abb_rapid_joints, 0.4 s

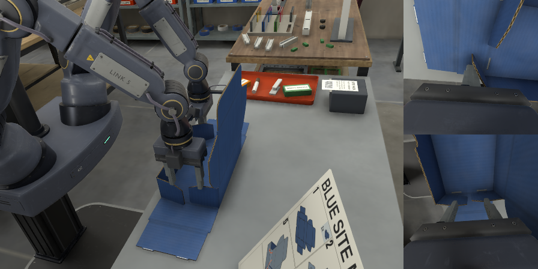R joints -26 48 -14 94 -13 44 -64, 489 -77 83, 2 1 -100, 100 -1 2, 62. L joints -26 48 -37 109 15 29 -14, 437 211 27, 0 0 -100, 1 -100 0, 0. Torso joints 433. Base. Camera 750 -603 618, -30 77 -57, 95 30 -9
T_ROB_R: MoveAbsJ [-26.4,47.9,-14.1,94.1,-12.5,44.3,-63.8], vmax, fine, tool0;
T_ROB_R: g_MoveTo 62.3;
T_ROB_L: MoveAbsJ [-25.8,48.4,-37.4,109.2,14.8,29.3,-13.6], vmax, fine, tool0;
T_ROB_L: g_MoveTo 0.0;
Set_torso [433.0];
Set_base [0.0,0.0,0.0];

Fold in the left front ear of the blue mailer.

T_ROB_R: MoveAbsJ [-25.6,49.4,-13.9,93.5,-12.3,44.3,-64.3], vmax, fine, tool0;
T_ROB_R: g_MoveTo 63.9;
T_ROB_L: MoveAbsJ [-32.1,53.7,-37.5,103.9,18.2,32.6,-8.3], vmax, fine, tool0;
Set_base [-0.2,0.1,0.0];
